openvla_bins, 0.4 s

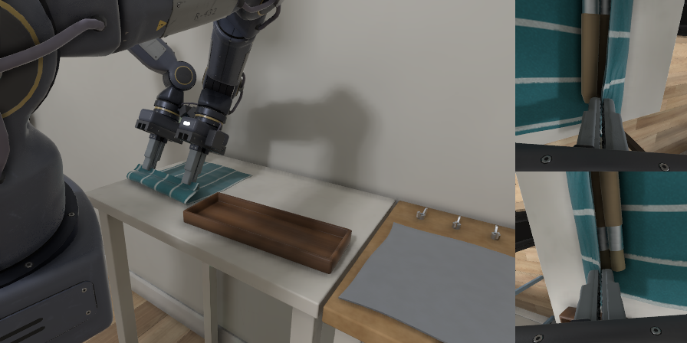R -145 17 696, -31 95 -5, 52 21 83, 2. L -257 -14 775, -31 95 -6, -52 -22 -83, 2. Camera 296, 3 -94 -34

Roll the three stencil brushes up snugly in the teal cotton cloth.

132 129 133 123 127 131 37 132 129 134 124 127 130 37
